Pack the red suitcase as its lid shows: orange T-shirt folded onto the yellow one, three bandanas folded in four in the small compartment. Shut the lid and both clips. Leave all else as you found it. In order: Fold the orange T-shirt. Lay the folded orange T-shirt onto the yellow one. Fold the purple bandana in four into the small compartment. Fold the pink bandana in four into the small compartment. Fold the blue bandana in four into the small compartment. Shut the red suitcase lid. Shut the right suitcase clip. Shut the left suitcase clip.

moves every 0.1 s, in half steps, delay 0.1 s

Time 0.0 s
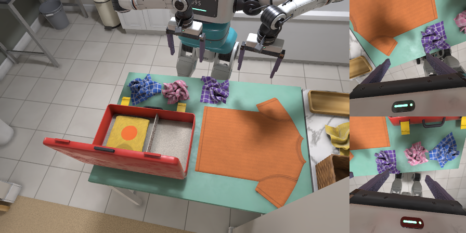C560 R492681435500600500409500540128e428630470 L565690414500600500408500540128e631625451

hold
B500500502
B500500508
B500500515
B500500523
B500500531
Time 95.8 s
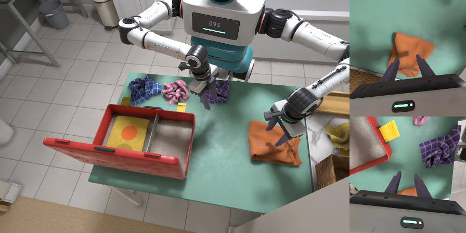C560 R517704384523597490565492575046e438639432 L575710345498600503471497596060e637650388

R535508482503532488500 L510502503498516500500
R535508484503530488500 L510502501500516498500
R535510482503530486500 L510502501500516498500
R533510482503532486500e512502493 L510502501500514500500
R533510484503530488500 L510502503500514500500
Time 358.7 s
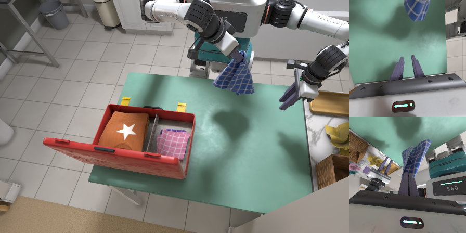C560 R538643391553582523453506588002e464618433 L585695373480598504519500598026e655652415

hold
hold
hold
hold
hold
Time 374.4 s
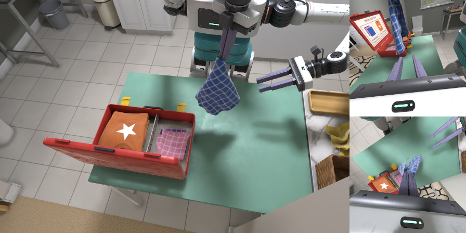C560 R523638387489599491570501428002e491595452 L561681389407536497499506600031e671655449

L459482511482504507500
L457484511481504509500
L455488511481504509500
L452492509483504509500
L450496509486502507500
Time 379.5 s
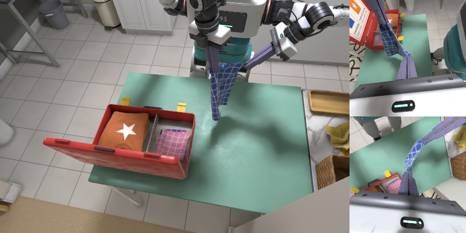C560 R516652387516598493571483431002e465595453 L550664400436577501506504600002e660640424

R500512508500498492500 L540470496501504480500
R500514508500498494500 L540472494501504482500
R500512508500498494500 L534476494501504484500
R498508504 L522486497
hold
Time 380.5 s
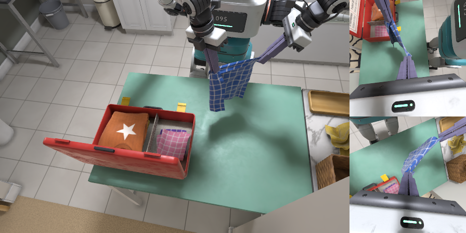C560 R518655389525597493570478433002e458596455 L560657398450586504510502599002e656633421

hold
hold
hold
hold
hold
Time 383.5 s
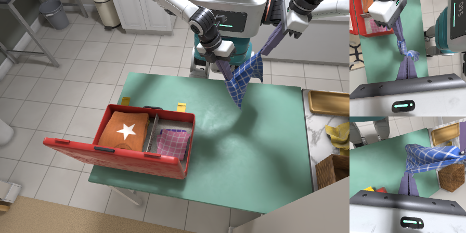C560 R533672393540591492570464439011e454600451 L559642394472596506518500598002e639616414

hold
L500500498
hold
hold
hold
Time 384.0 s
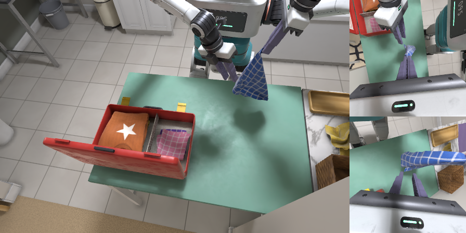C560 R535673393542591492570463439032e454601450 L559640394474596505519500598002e637614414

hold
hold
R490492503494492496500e485498511
R480482505490484495500
R474478508488480493500
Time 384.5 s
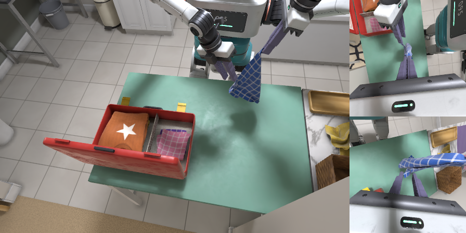C560 R533672393543590491572460443032e452601451 L560640394473596505519500598002e637614414

R474478508486478493500
R474482506486478493500
R474486506486476493500
R476492505484476493500
R478498505482476495500
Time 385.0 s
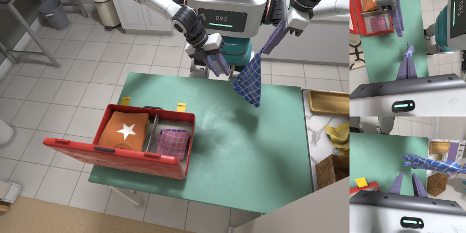C560 R526667395552585489578448465032e440605455 L559640394473596505519500598002e637614414

R478502507482476495500
R478502507480476495500
R476506505478476495500
R478506507478476493500
R478508507478474493500
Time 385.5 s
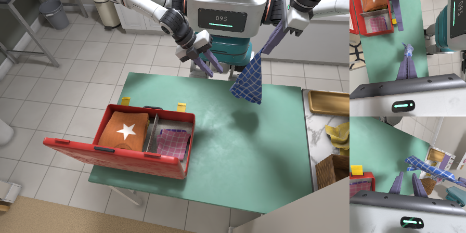C560 R520668396559580485580440495032e429612459 L559640394473596505519500598002e637614414

R478510505478474495500
R480510505478474495500
R480510505478474493500
R482510505478474493500
R482512505476474494500
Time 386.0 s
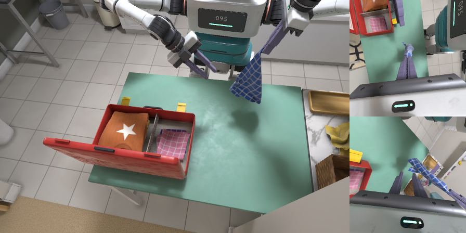C560 R514670398567573484574438527032e419623463 L559640394473596505519500598002e637614414

R486512505476472496500
R486512505476474496500
R488512503474476494500
R490512503472478494500
R490514505472480496500e483528519
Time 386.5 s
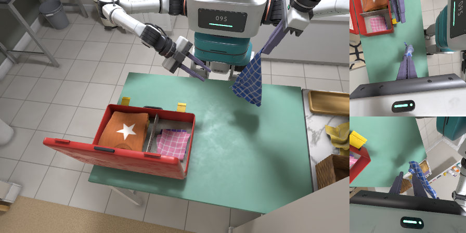C560 R511673399574565484560445558032e413634466 L559640394473596505519500598002e637614414

R492514504472482496500e483526521
R492514504472482494500
R492514502472482494500
R492514502472482494500
R494516504472482496500
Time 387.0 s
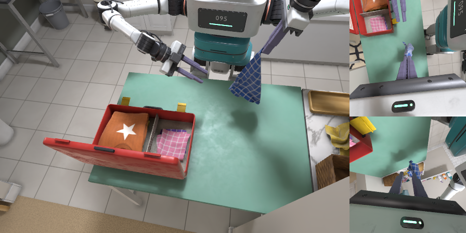C560 R509677400581556481545461580032e408643471 L559640394474596505519500598002e637614414

R494516502474484496500
R494516502474484496500
R494516502476484496500
R496516502476484496500
R498514502476486496500
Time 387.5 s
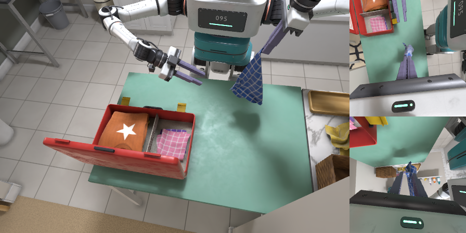C560 R507682401586548482530481593032e406652475 L559640394474596505519500598002e637614414

R498514502478486495500
R498514502480486495500
R500514500482488495500
R500510500488494499500
hold
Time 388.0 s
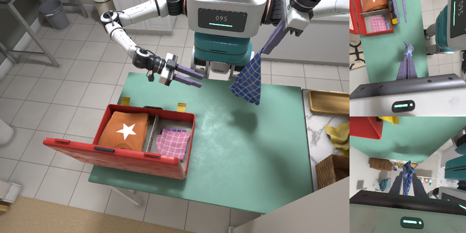C560 R507686401590541484519499598032e406659476 L559640394474596505519500598002e637614414

R500500500500500500500
R500500500
hold
hold
hold
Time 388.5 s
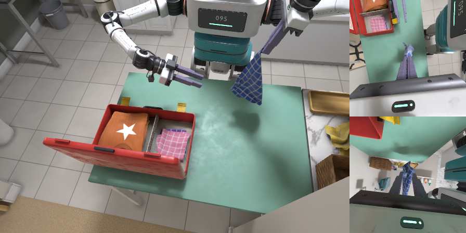C560 R507686401590540483518500598032e406659476 L559640394474596505519500598002e637614414

hold
hold
hold
hold
hold
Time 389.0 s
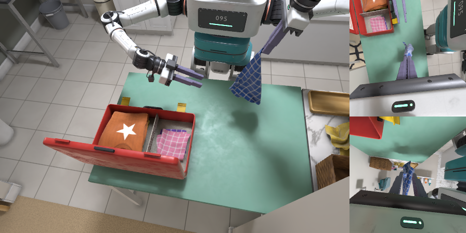C560 R507685401590541483518500598032e406659476 L559640394474596505519500598002e637614414

hold
hold
hold
hold
hold
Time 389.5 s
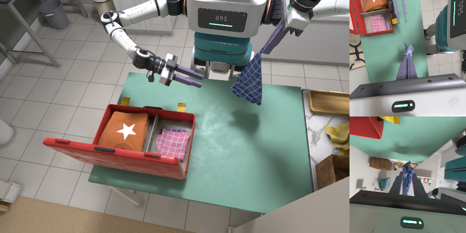C560 R507685401590541483518500598032e406659476 L559640394474596505519500598002e637614414

hold
hold
hold
hold
hold
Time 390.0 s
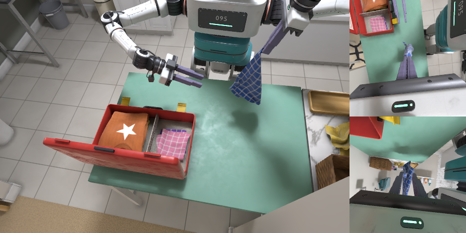C560 R507685401590541483518500598032e406659476 L559640394474596505519500598002e637614414

hold
hold
hold
hold
hold
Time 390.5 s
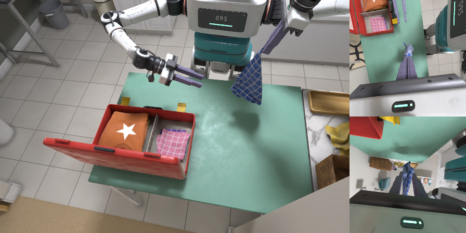C560 R507685401590541483518500598032e406659476 L559640394474596505519500598002e637614414

hold
hold
hold
hold
hold
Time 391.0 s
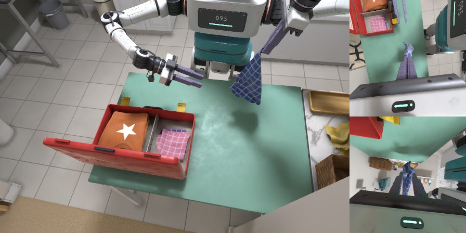C560 R507685401590541483518500598032e406659476 L559640394474596505519500598002e637614414

hold
hold
R501490486502494502496
R502482474504488504500
R506480468504484504500
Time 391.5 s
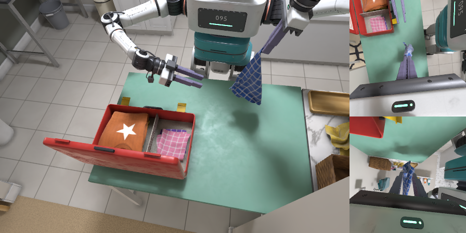C560 R507684399590541486515499599032e406659474 L559640394474596505519500598002e637614414

R508480467504482504500
R512482469506480506500e534480432
R516484473506480506500
R521486477506480506500
R523490479506480506500
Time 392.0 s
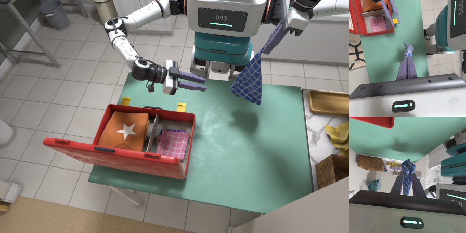C560 R510679391589546505497493600028e415655456 L559640394474596505519500598002e637614413

R527492482506480506500
R529496486506478508500
R531496488506478508500
R533498490506480506500
R534500492506480506500
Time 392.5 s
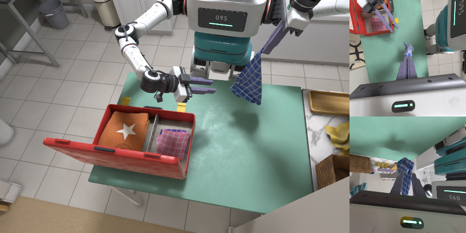C560 R518677387583550526478486597028e430652439 L559640394474596505519500598002e637614413

R534502494506482506500
R536510502
R537518512500498500500
R537524518500500500500
R535526520
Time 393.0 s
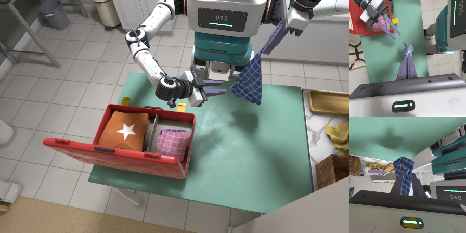C560 R527680388578551536468482593028e442652431 L559640394474596505519500598002e638614414

R523518513
R506506504
hold
hold
hold
R508506503500500500496
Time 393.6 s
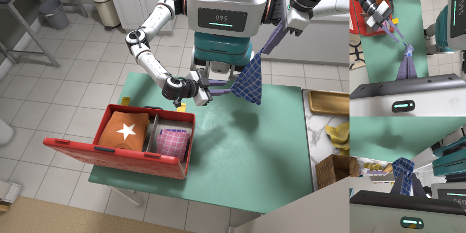C560 R531683390578551536468482593028e442654431 L559640394474596505519500598002e638614413

R519512509
R525518512
R527518512500500500493e504502498 Le500500502
R525518510
R523514509498498498500
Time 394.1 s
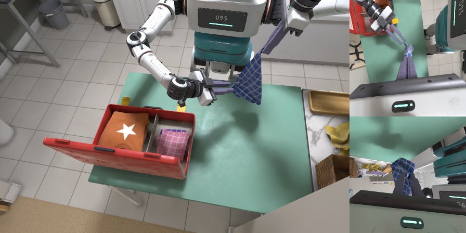C560 R536687392578551536468482593020e443655431 L559641394474596505519500598002e638614414

R512510505
R504502504500500500500
hold
R500500500500500500480
hold
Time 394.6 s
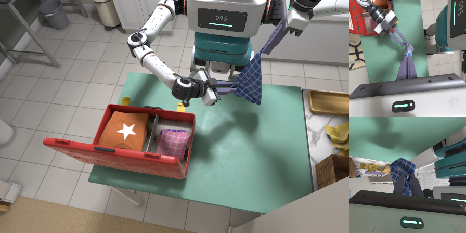C560 R539688394578551537468483593020e443656431 L559640394474596505519500598002e637614414

hold
hold
hold
hold
hold
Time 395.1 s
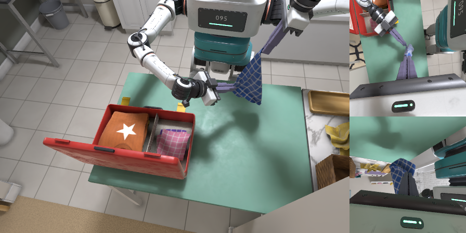C560 R539689394578551537468483593002e443656430 L559640394474596505519500598002e637614414

hold
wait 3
R490498497496504506500 L502506494500500498500
R480496495493506510500 L503512488
R476494494491506513500 L505514484498502496500
R476494494491506515500 L507516482498500496500
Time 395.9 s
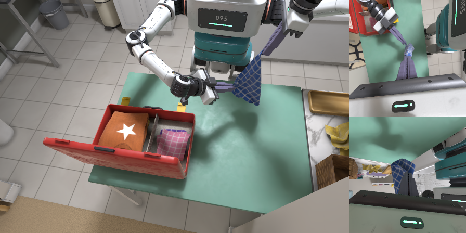C560 R537688393577555533470484594002e441654432 L560642392474597505519500598002e637614413

R473492492489508517500 L507518482498500496500
R471490492489508517500 L505518482498500496500
R471490492489508519500 L505518480498500494500
R471490490487510519500 L505520478498500494500
R471490488487510519500 L505520478500500496500
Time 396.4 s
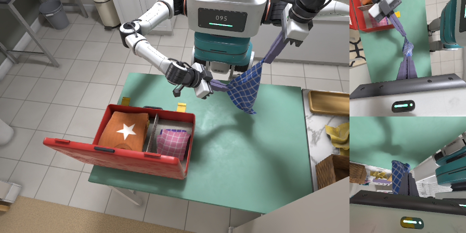C560 R530686391569569522479490597002e437645435 L561646387479598503519501598002e637616412

R471488488487510519500 L503520478498500496500
R473488490487510521500 L503522478498500494500
R473486488487510521500 L503524480498500494500
R473484486489510521500e505454516 L503524478496500494500
R475486486491512521500 L503522478496500494500e496502498
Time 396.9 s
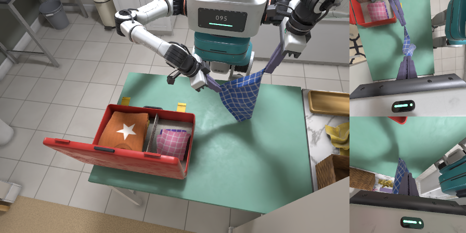C560 R522683388557582507490499599002e434634439 L562652381483599502519502598002e635617409

R477484487495512522500 L501522478496500496500e496498498
R477482485497514522500 L501522478496500496500
R477482485497514522500 L503524478496500496500
R479482485497514522500 L501524480496500494500
R481480485499514522500 L501524480496500494500
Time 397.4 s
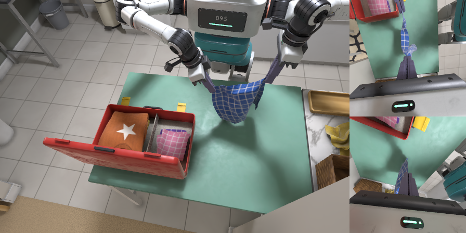C560 R516678384539592497501503600002e439623442 L563659375488599498519505598002e634618408

R481482485499512522500 L499522480496500496500
R481482483497512520500 L499520480496500496500
R483480485497512518500 L499520482496500496500
R485482485497512518500 L499520484498500496500
R487482485499510516500 L499520484498500496500
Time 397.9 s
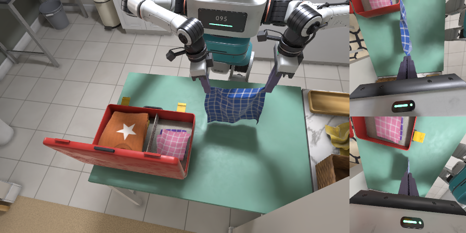C560 R511673380520598492512506599002e447615441 L563665370492600494519507598002e632619406

R489482487499508514500 L499518486498500496500
R489486489499508514500 L499514488496500498500
R494492494 L500508492498500498500
hold
hold
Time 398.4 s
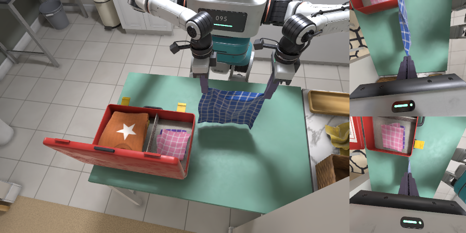C560 R508669377507599490518509598002e455611441 L563669366495600492519509598002e631620405

hold
hold
hold
hold
hold
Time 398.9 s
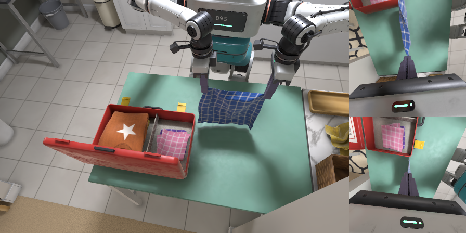C560 R508669377507599490518509598002e455611441 L563669366495600492519509598002e631620405

hold
hold
hold
hold
hold
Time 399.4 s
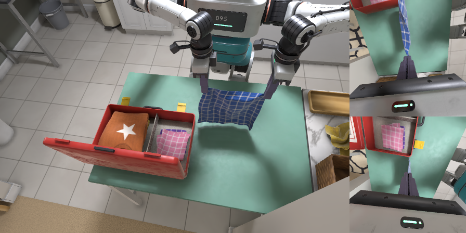C560 R508669377507599490518509598002e455611441 L563669366495600492519509598002e631620405

hold
R500510502 L504510502
R500520506500502500500 L508522505
R501526510 L509526509
R501526514 L509526513e519506509
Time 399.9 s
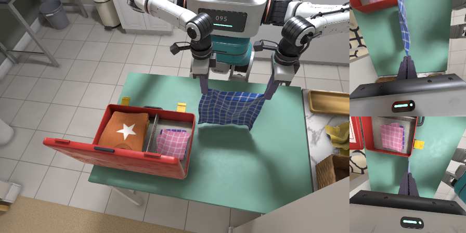C560 R508671377507599490519509598002e454612441 L563671367495600492519509598002e632621405

R501526520 L507524518
R503522524502500500500 L507522522502500500500
R506520526504500500500 L506520526
R506518528 L506518528504500500500
R504512530504500498500 L506512528504500500500
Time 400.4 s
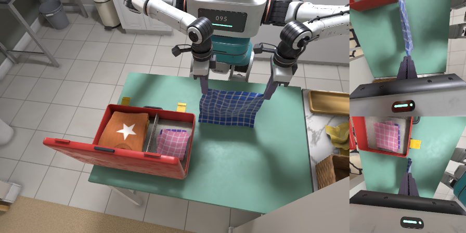C560 R509678383507599491519508598002e450613442 L565678372495600493519508598002e636624406

R504508526504500498500e495494508 L506508526504500500500
R503504516 L503504516
L502502506502500500500
hold
hold
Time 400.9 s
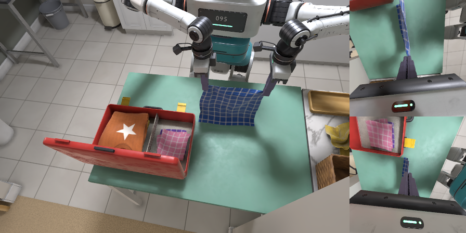C560 R509680388508599493519506598002e448612443 L566680377495600495519506598002e639625407

hold
hold
hold
hold
hold
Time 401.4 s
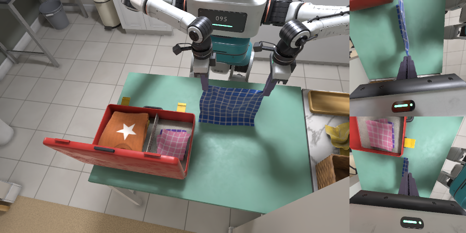C560 R509680388508599493519505598002e448612443 L566680377495600495519505598002e639625407

hold
hold
R500508508502500500500 L503508510502500500500
R503516518504500500500 L503516520504500498500
R504522526504500500500 L505520524504500498500
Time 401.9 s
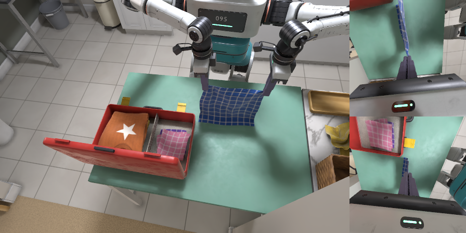C560 R509680389508599494519505598002e448612443 L567680378495600496519505598002e639625407

R504522528506500500500 L506522526506500500500
R506524530506500500500 L508524530506500500500
R506526532506502500500 L508526532506500500500
R506528534506502498500 L508528534506500498500e510504505
R506528536508500498500 L508528536508500498500
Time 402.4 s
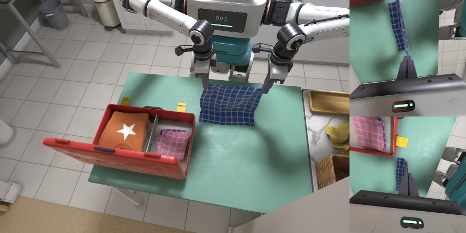C560 R511687396508600498519500598002e446613444 L568687386496600500518500598002e642628408

R506530538508500500500 L506528536508500500500
R506530538506500500500 L506530536508500500500
R506530538506500500500 L508530538506502498500
R506530538506500498500 L508530538506500498500
R506528536506500498500 L508528536506500500500
